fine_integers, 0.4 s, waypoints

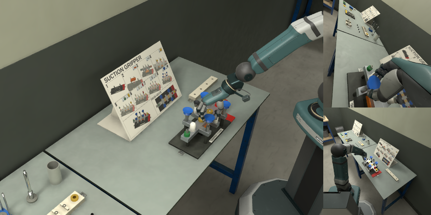R 554 -109 976, 2 1 -100, 97 -26 2, 33, tips 15 21 124, 24 69 125, 6 69 125. Base. Camera 1161 869 1906, -29 -73 -62, -94 34 5
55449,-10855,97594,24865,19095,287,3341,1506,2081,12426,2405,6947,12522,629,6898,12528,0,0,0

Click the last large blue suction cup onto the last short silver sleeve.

55375,-10885,96714,24870,19069,270,1837,1667,4126,11905,2301,5804,12236,574,5756,12137,8,0,0
